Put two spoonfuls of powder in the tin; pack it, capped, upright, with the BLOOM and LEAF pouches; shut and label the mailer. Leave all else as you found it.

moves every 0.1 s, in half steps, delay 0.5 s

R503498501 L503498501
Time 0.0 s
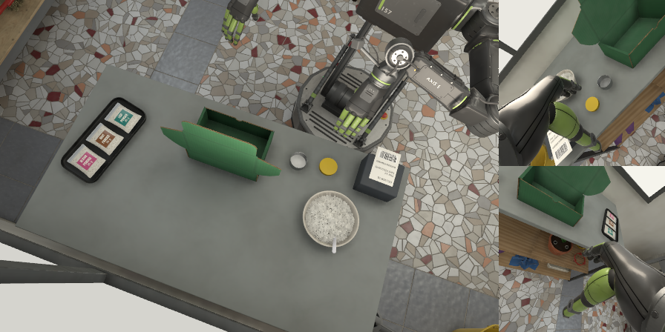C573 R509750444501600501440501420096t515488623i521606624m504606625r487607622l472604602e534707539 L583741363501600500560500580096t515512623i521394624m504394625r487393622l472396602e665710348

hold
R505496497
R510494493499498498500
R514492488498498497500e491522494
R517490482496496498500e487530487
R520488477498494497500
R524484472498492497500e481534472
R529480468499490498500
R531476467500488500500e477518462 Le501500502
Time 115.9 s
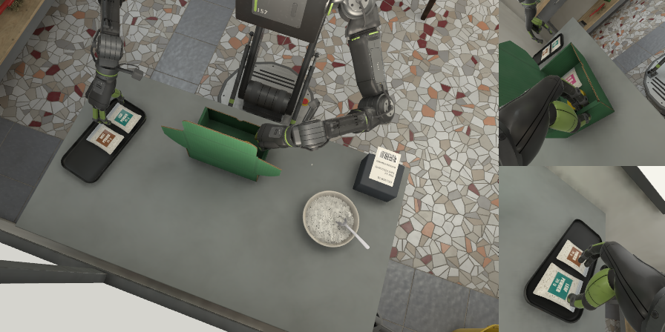C573 R404769379500600500448500414062t515508624i524585625m506586625r490540566l479539560e408728477 L527769353500600500593500464004t515464624i525445626m506444625r490457556l478458551e609750373

R506496501
hold
hold
hold
R507536500
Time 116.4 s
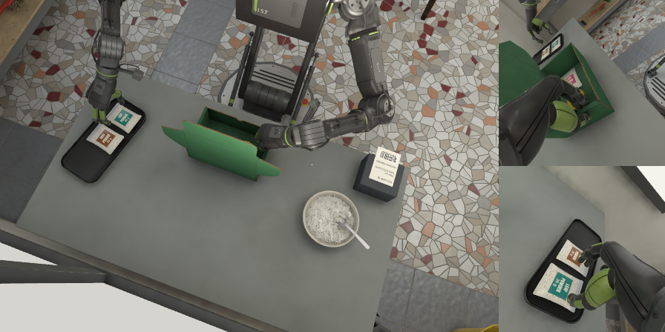C573 R404770379500600499448500415062t515508624i524585625m506586625r490540566l479539560e408728477 L527769353500600500593500464004t515464624i525445626m506444625r490457556l478458551e609750373

R509572499500498500500
R507574500
R503548501
R503524501
hold
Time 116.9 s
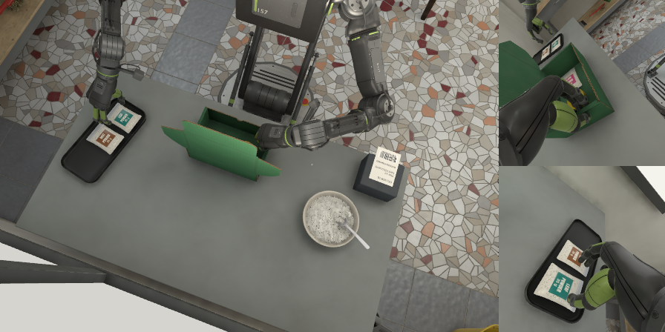C573 R404769379500600499448500415062t515508624i524585625m506586625r490540566l479539560e408728477 L527769353500600500593500464004t515464624i525445626m506444625r490457556l478458551e609750373

hold
Rt501501501
Rt501507501i500494501m500495501
R502504503
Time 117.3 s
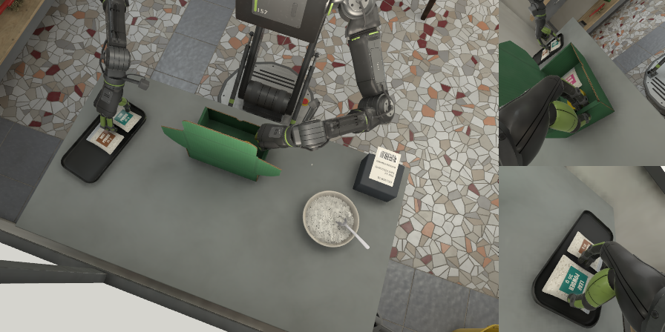C573 R405783379500600499449500414062t515508624i524585625m506586625r490540566l479539560e409732477 L527769353500600500593500464004t515464624i525445626m506444625r490457556l478458551e609750373

R501502504t501505500m500495500
Ri500495500m500495500
Rt501504500i500494500m500495500
Rt501505500i500499499m500495500
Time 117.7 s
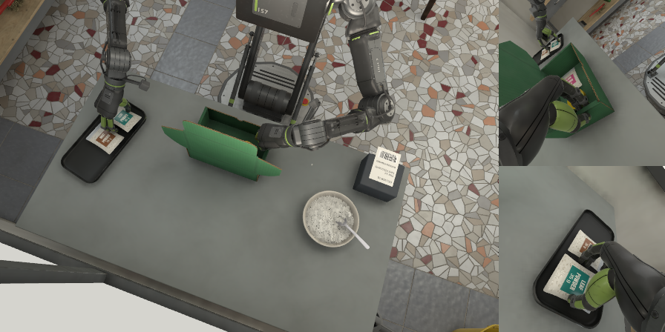C573 R406783379500600500449500414063t514507624i524585625m506586625r490540566l479539560e409732477 L527769353500600500593500464004t515464624i525445626m506444625r490457556l478458551e609750373

Rt501501500m500495500
R501502502t501505500i499496499m500498499
R501500502t501515499i499491499m500494498r500501498l500500498
R501498502t502524497i499487498m500491497r500500497l501500497
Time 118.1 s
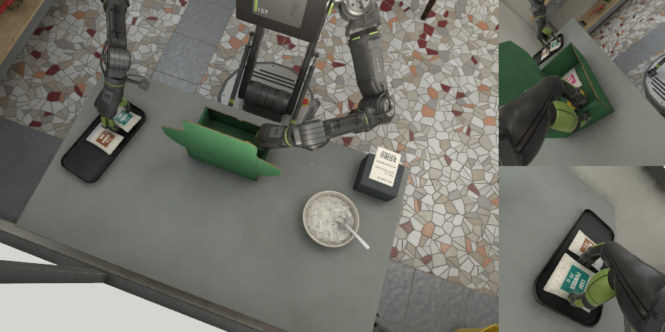C573 R406783379501600500449500414055t514509624i524579626m506580625r490540566l479539560e409732477 L527769353500600500593500464004t515464624i525445626m506444625r490457556l478458551e609750373

R501496502t502527496i499487498m499490497 Li496513495
R501496502t502522496i499487498m499491498r500500497l501501497
R502496503i498486498m500493499r500500497
Rt502520496i498486498m500493499l500500498
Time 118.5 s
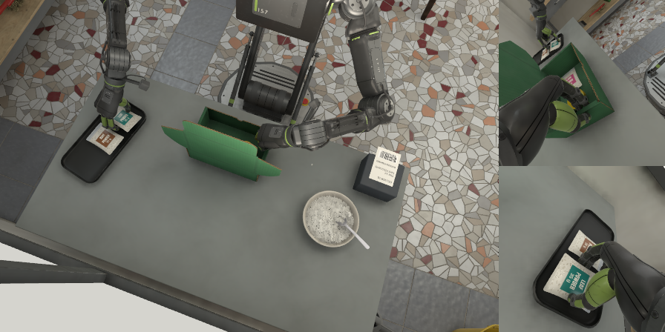C573 R406783379501600500449500414053t515509624i524578625m506575626r490540566l479539560e409732477 L527769353500600500593500464004t515464624i525445626m506444625r490457556l478458551e609750373

R499498503t503522495i498486497m500492498r500500497l500500498
R499498503501500502500i499486497m500492498l500500498
R501498504t503523495r500501497l500501498
R501498502
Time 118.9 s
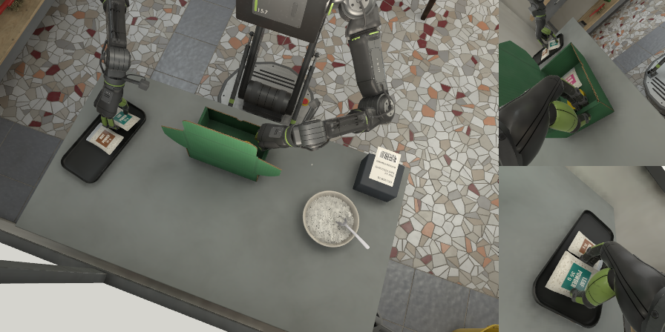C573 R406782379500600500449500414035t514519624i524572624m506568623r490540563l479539556e409732477 L527769353500600500593500464004t515464624i523445626m506444625r490457556l478458551e609750373

R501498502t501513497i499493499m499492498l500501498
R501498502r499501498
R501496502t501514496i499492499m499491497l500501499
Rt502516496i499492499m500491497r499501499
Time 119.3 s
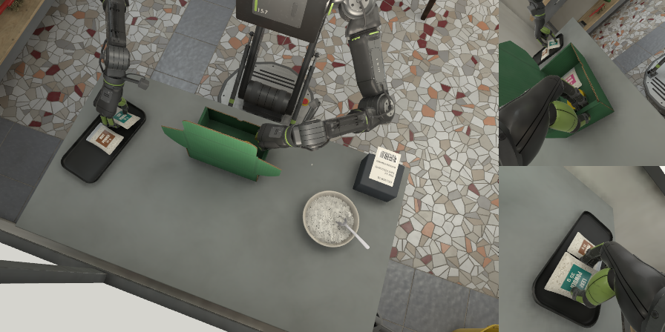C573 R406781379500600500449500414026t514522623i523565624m506562623r490540559l479540554e409732477 L527769353500600500593500464004t515464624i523445626m506444625r490457556l478458551e609750373

R501496502t502517495m500490497r500502500
R501496502t502518494i499492498m500490496r500502500
R501496502
R501496502
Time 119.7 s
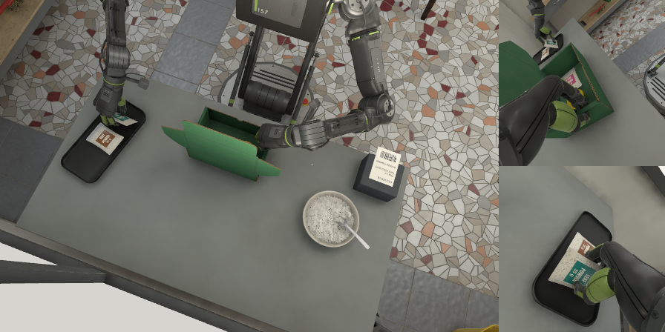C573 R406780379500600500449500414011t515531622i522557623m505558623r490541557l478541551e409732477 L527769353500600501593500464004t515464624i523445626m506444625r490457556l478458551e609750373

Rt502518494m500489495
hold
hold
R501464502
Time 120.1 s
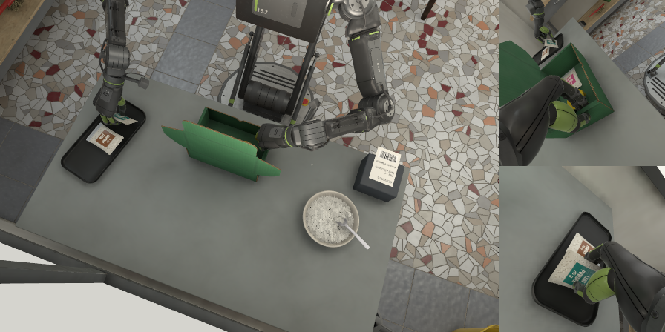C573 R406780379500600500449500414010t514532623i522556624m506557624r490542555l478542551e409732477 L527769353500600500593500464004t515464624i523445626m506444625r490457556l478458551e609750373

R507432503e496476498
R528422503t502519494i499492498m498486494
R555430506499496498500
R583444509
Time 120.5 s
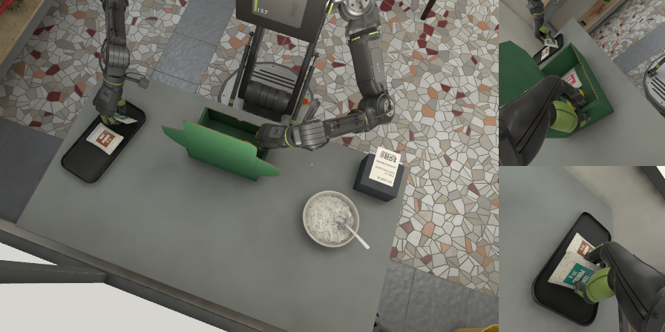C573 R406780379500600500449500414009t514532623i523555624m507557624r490543555l478542551e409731477 L527769353500600500593500464004t515464624i523445626m506444625r490457556l478458551e609750373

R599456511500494500500
R609464511t504520493m498486492
R609466511502494499500
R611468507502492499500
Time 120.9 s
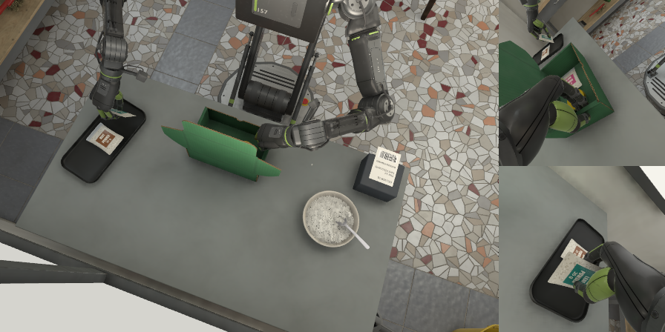C573 R408769379500600500449500414008t514533623i522554624m508557624r490543556l478542551e409728477 L527769353500600500593500464004t515464624i523445626m506444625r490457556l478458551e609750373

R610470503502492499500e511498434
R612476494502494499500e521498416
R611482483500494500500e528502406
R609490468500494500500 Lt503476490
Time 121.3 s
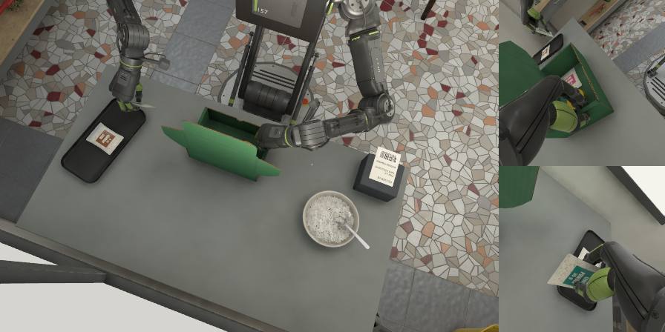C573 R427759381500600499452499412008t513532623i523553624m508557625r490543556l478542551e409727473 L527769353500600500593500464004t515464624i523445626m506444625r490457556l478458551e609750373

R602496455502494499500t504520493i499495498m496485492
R596504442502494499500
R591510434500494500500
R586512430500494500500t506520493i499494498m503486492
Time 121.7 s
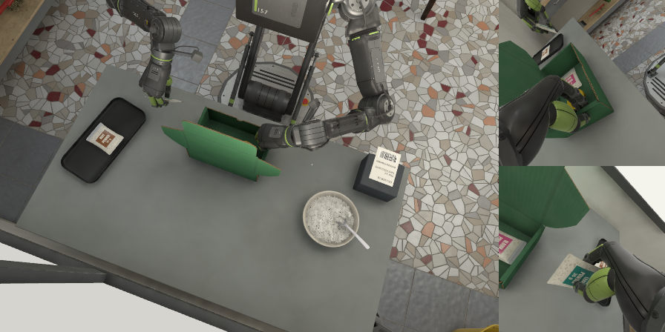C573 R450753382500600500456500410007t514532623i523553624m509557624r490543556l478542551e411727459 L527769353500600500593500464004t515464624i523445626m506444625r490457556l478458551e609750373

R579512435498494501500
R550506459e540494459
Re511494488
R499498503t505519494i499493497m500484491
